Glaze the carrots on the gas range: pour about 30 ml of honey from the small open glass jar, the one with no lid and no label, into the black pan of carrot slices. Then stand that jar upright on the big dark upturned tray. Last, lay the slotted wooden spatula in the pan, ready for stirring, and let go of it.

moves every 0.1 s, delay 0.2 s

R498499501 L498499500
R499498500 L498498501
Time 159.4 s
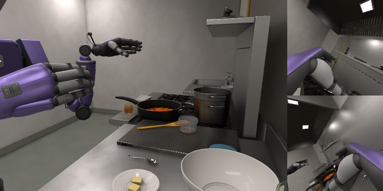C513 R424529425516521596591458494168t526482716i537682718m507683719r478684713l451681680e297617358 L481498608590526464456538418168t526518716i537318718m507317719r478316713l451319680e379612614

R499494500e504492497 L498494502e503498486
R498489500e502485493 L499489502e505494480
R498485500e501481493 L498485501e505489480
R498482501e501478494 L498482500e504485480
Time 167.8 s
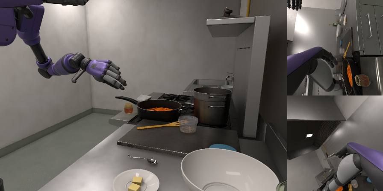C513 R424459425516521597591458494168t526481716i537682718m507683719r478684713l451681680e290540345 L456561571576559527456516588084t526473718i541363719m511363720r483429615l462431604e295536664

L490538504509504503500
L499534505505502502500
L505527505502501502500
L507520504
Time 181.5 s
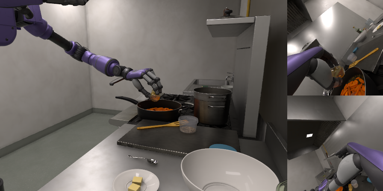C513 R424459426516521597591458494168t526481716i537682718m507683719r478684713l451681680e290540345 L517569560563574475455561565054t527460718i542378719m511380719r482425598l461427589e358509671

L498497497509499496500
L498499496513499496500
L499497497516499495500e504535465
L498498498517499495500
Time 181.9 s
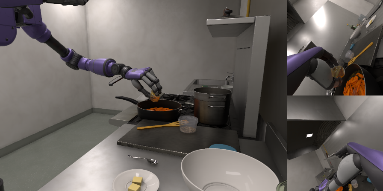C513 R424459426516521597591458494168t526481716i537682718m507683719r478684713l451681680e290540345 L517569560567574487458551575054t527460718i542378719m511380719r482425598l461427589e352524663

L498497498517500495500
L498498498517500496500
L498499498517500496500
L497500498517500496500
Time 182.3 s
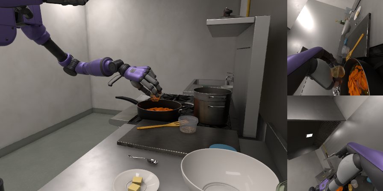C513 R424459426516521596591458494168t526481716i537682718m507683719r478684713l451681680e290540345 L517569561571570508460531586054t527460718i542378719m511381719r482425598l461427589e351532655

L498499499515500496500
L498498500513500497500
L498499501511501498500
L498500501509501498500
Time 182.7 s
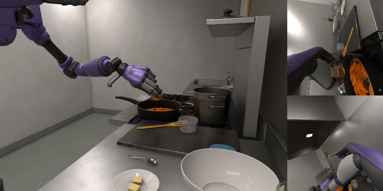C513 R424459425516521597591458494168t526481716i537682718m507683719r478684713l451681680e290540345 L517569562575561525460511591054t527460718i542378719m511380719r482425598l461427589e353536649

L498499500506500499500
L498499500504500499500
L498498500503500499500
hold
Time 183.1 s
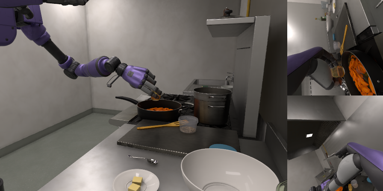C513 R424459425516521596591458494168t526481716i537682718m507683719r478684713l451681680e290540345 L517569562576556532461502592054t527460718i542378719m511380719r482425598l461427589e355536648

L498499501500501500500
hold
hold
hold
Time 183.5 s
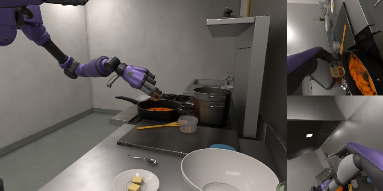C513 R424459425516521596591458494168t526481716i537682718m507683719r478684713l451681680e290540345 L517569563577556532461501592054t527460718i542378719m511380719r482425598l461427589e355536648

hold
hold
L499499501
hold
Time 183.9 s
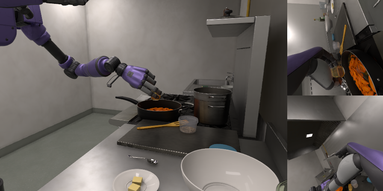C513 R424459425516521597591458494168t526481716i537682718m507683719r478684713l451681680e290540345 L517569562577556532461501592054t527460718i542378719m511380719r482425598l461427589e355536648

hold
L498499500
hold
hold
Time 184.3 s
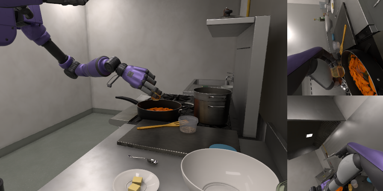C513 R424459425516521596591458494168t526481716i537682718m507683719r478684713l451681680e290540345 L517569563577556532461501592054t527460718i542378719m511380719r482425598l461427589e355536648

hold
hold
hold
hold
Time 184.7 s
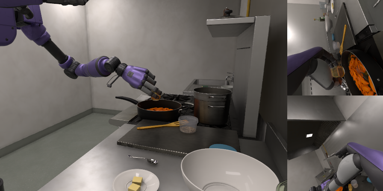C513 R424459425516521596591458494168t526481716i537682718m507683719r478684713l451681680e290540345 L517569562577556532461501592054t527460718i542378719m511380719r482425598l461427589e355536648

hold
hold
hold
hold
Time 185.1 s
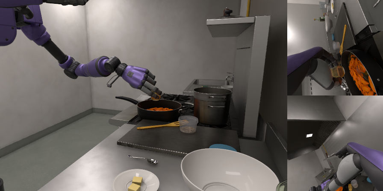C513 R424459425516521596591458494168t526481716i537682718m507683719r478684713l451681680e290540345 L517569562577556532461501592054t527460718i542378719m511380719r482425598l461427589e355536648

hold
L496499493
L495499484501501500500
L493498474501503500500
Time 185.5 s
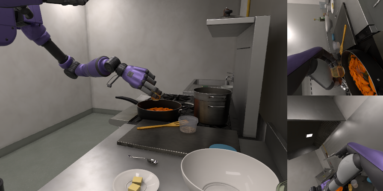C513 R424459426516521596591458494168t526481716i537682718m507683719r478684713l451681680e290540345 L517569561577556531461501592054t527460718i542378719m511380719r482425598l461427589e355536647

L492497467500504500500e515510475
L490498461500504500500e516512470
L488500455500505500500e517511469
L488497452499506499500
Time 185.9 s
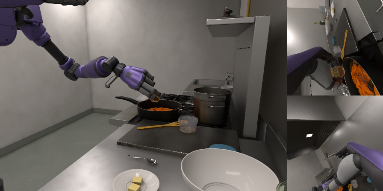C513 R424459426516521596591458494168t526481716i537682718m507683719r478684713l451681680e290540344 L514569547578556528466499594054t527460718i542378719m511380719r482425598l461427589e358540640

L487498451499506500500
L487498450499506500500
L488498451499506500500
L488499451499506500500
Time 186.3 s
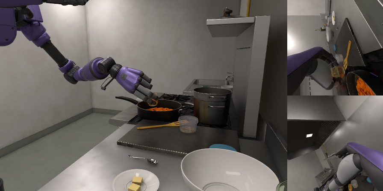C513 R424459425516521596591458494168t526481716i537682718m507683719r478684713l451681680e290540344 L509569525580556523473499596054t527460718i542378719m511380719r482425598l461427589e362545629

L487499451498507500500
L487498451498507500500
L488499452499507500500e517503466
L488499451499507500500
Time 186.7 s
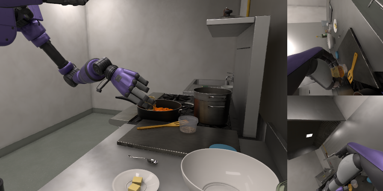C513 R424459425516521596591458494168t526481716i537682718m507683719r478684713l451681680e290540344 L505569502582556516481499598054t527460718i542378719m511380719r482425598l461427589e366548617

L488500450499507500500
L488503452499506500500
L488509455498506500500
L489519463498506500500
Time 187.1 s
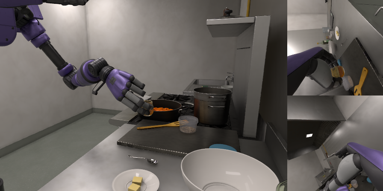C513 R424459425516521596591458494168t526481716i537682718m507683719r478684713l451681680e290540344 L500570480583556510489499599054t527460718i542378719m511380719r482425598l461427589e370550603

L492528474499505500500
L496531488
L497530498
L497525502498502500500
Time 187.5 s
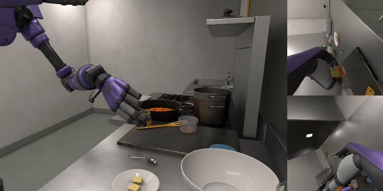C513 R424460425516521596591458494168t526481716i537682718m507683719r478684713l451681680e290540344 L498580467583556507493499600054t527460718i542378719m511380719r482425598l461427589e368553594

L497520503
L498514503
L499510501
L499507501
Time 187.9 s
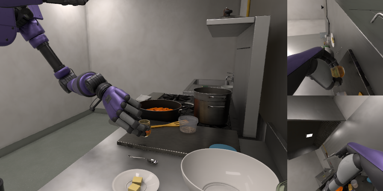C513 R424459425516521596591458494168t526481716i537682718m507683719r478684713l451681680e290540344 L497590467583556505494500600054t527460718i542378719m511380719r482425598l461427589e365554595

L498507501
hold
hold
hold
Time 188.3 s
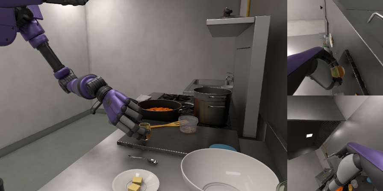C513 R424459425516521597591458494168t526481716i537682718m507683719r478684713l451681680e290540344 L498593467583556504495500600054t526460718i542378719m511380719r482425598l461427589e365555595

hold
hold
hold
hold
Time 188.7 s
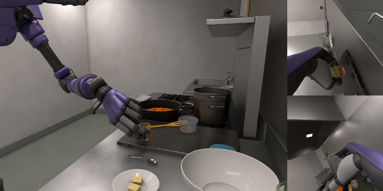C513 R424459425516521597591458494168t526481716i537682718m507683719r478684713l451681680e290540344 L497593467583556504495500600054t526460718i542378719m511380719r482425598l461427589e365554596

L498500500t502474494
L497499501t501485497i499504499m500504498r500501503l501501503
Lt500503500i499492500m500490500r500504511l502504509
Lt500515500i500486500m500487500r500502511l502504513
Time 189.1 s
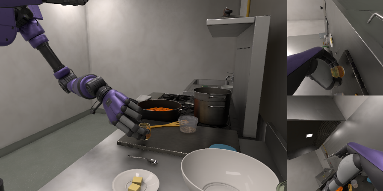C513 R424459425516521597591458494168t526481716i537682718m507683719r478684713l451681680e290540344 L497593467583556504495500600055t526460718i542377719m511380719r482425599l461427590e364555596

Lt500518500i500485500m500485500r500502506
Lt500513500m501489500r500500504l501501506
Lt500504500i500497500r500500504
Lm500498500r500500504
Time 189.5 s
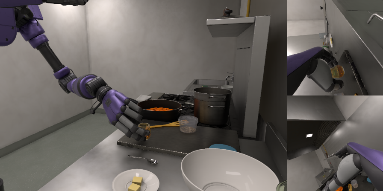C513 R424459425516521597591458494168t526481716i537682718m507683719r478684713l451681680e290540344 L497593467583556504495500600088t526476718i541361719m511363719r482428610l463432603e364555596

Lt500499500r500501503
L498498500r500501502
L493494500r500501502
L486490499e500501492
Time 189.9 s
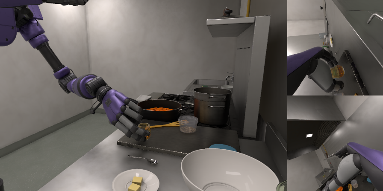C513 R424459425516521596591458494168t526481716i537682718m507683719r478684713l451681680e290540344 L497592467583556504495500600089t526476718i541361719m511361719r483429615l463432604e364555596

L480485499
L477481498
L475477499
L474475499
